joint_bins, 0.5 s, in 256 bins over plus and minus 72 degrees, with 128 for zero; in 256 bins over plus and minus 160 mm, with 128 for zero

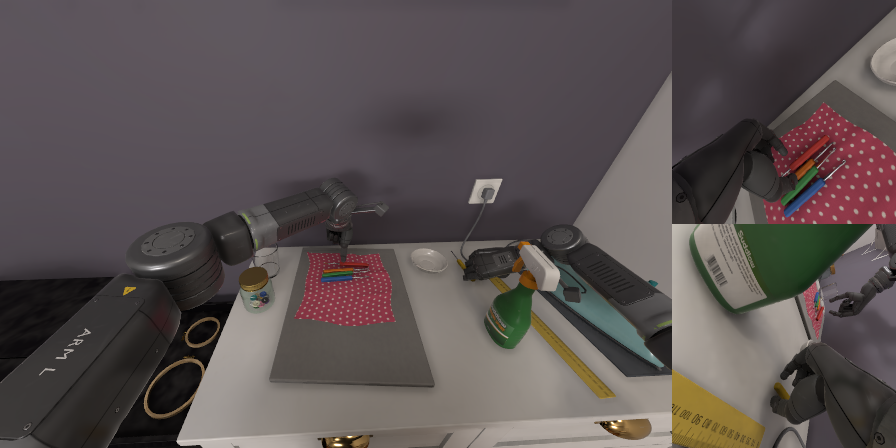R joints 75 50 -59 54 111 -72 -112, 634 -381 227, 50 2 -86, -9 100 -3, 15, tips 15 26 124, 15 68 125, 7 43 74, -10 40 66, -21 39 59. L joints 100 5 -93 53 75 -71 49, 659 0 287, -17 0 -99, -99 4 17, 18, tips 14 -24 124, 15 -68 125, 7 -45 68, -10 -41 60, -22 -40 55. Torso joints 224. Base. Camera 142 1 706, 85 4 -52, 4 -100 -1

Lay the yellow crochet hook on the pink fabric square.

128 128 128 128 128 128 128 40 128 128 128 128 128 128 128 128 128 128 128 128 128 128 128 131 163 136 169 137 134 98 45 128 128 128 128 128 128 127 129 133 128 129 131 128 128 130 128 128 128 128
